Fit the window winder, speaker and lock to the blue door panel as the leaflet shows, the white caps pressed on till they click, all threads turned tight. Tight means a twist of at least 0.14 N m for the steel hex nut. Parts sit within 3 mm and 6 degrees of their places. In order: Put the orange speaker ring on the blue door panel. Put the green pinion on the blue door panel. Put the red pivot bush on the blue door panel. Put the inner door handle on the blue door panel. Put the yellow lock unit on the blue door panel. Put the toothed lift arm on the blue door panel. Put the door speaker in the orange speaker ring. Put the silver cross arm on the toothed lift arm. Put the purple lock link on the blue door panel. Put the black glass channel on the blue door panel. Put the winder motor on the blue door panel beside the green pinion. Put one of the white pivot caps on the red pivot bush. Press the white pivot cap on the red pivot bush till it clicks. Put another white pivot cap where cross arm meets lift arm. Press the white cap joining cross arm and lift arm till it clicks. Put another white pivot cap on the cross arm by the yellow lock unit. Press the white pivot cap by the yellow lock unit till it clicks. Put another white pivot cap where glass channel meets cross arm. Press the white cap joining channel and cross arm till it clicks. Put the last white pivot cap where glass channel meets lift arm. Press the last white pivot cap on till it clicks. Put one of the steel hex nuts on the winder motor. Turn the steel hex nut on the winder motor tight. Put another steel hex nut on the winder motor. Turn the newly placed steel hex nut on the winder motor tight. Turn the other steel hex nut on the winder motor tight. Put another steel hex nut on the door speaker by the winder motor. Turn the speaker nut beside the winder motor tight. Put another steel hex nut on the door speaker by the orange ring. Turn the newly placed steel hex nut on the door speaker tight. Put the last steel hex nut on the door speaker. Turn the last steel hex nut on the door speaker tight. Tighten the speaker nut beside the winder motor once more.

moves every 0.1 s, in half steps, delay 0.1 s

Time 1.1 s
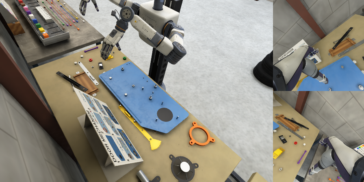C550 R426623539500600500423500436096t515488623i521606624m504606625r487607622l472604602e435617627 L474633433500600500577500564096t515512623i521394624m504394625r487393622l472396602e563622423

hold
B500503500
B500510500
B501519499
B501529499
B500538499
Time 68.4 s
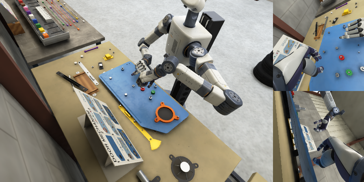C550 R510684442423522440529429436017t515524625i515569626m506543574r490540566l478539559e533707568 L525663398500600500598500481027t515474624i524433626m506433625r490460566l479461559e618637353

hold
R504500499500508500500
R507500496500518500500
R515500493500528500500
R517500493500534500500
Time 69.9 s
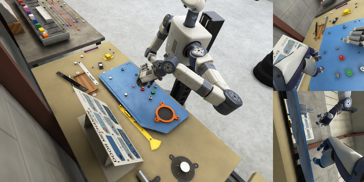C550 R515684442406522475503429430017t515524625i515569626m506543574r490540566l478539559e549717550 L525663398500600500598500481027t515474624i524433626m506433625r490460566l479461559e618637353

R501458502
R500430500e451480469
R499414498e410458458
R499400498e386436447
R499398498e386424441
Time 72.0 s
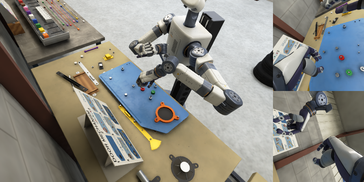C550 R516637437409512460514418444017t515524625i515569626m506543574r490540566l478539559e512687530 L525663398500600500598500481027t515474624i524433626m506433625r490460566l479461559e618637353

R515438468468468512500e483476505
R523432466468462512500e481474506
R529432466469456514500e479472506
R536434468473450514500e480470508
R543440468478444517500e478466511
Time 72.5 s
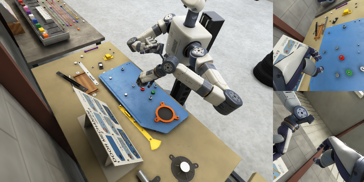C550 R524618427431487429538410479017t515524625i515569626m506543574r490540566l478539559e507681531 L525663398500600500598500481027t515474624i524433626m506433625r490460566l479461559e618637353

R549448468486442517500e478462509
R553460469496438516500e478460509
R553474469507438515500e478458509
R550490472517438516500e478458511
R542506475529440514500e478454511
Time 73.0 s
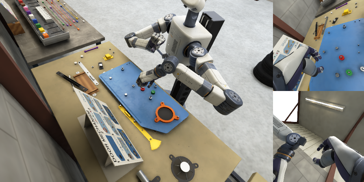C550 R538611418477484404555416500017t515524625i515569626m506543574r490540566l478539559e501671533 L525663398500600500598500481027t515474624i524433626m506433625r490460566l479461559e618637353

R535526477541446511500e481456508
R525540478552454507500
R513554481562462504500e486456502
R498560488568472502500e488458502
R479568494573484499500e490460501
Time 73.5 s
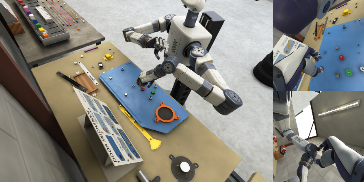C550 R543625414509531405561423480017t515524625i515569626m506543574r490540566l478539559e497660534 L525663398500600500598500481027t515474624i524433626m506433625r490460566l479461559e618637353

R465568500576496496500e489456503
R450566507577508493500e490456501
R438560515577518491500e492458500
R429552521572528489500e492456502
R425542527565536489500e494460502
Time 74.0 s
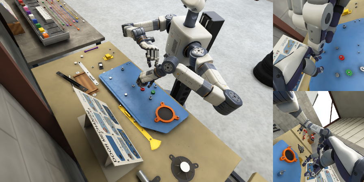C550 R529641418505580441550447432017t515524625i515569626m506543574r490540566l478539559e495650534 L525663398500600500598500481027t515474624i524433626m506433625r490460566l479461559e618637353

R421534535561542488500e496460499
R422524538555546488500e496460501
R424516540549550489500e497464503
R431508540543550491500e498470501
R437502540537548491500e499472498
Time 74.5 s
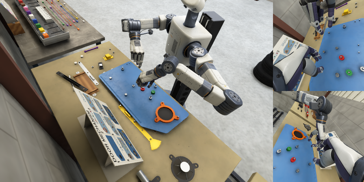C550 R511647428498597476515476404017t515524625i515569626m506543574r490540566l478539559e494642535 L525663398500600500598500481027t515474624i524433626m506433625r490460566l479461559e618637353

R445500538531546493500e499474502
R452496535525542494500e500476500
R461496531520536496500e500482500
R470494524515528495500e500482500
R479496519511522497500e500490500
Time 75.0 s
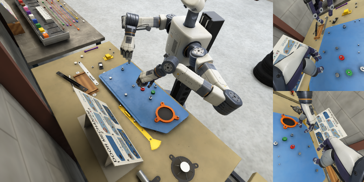C550 R500646437500600498480498402017t515524625i515569626m506543574r490540566l478539559e494636535 L525663398500600500598500481027t515474624i524433626m506433625r490460566l479461559e618637353

R485496513508514500500
R494498506504508501500
hold
R500500500500500500500
hold
hold
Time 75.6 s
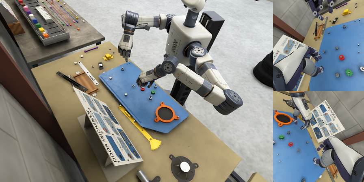C550 R498645439500600500475500403017t515524625i515569626m506543574r490540566l478539559e494635535 L525663398500600500598500481027t515474624i524433626m506433625r490460566l479461559e618637353

Rt500499500i500502500
Rt500491501i500511501m499501509
Rt499479501i501523501m498514534
Rt500471500i505530499m499536547
Rt500472497i508525497m499558539
Rm501544518
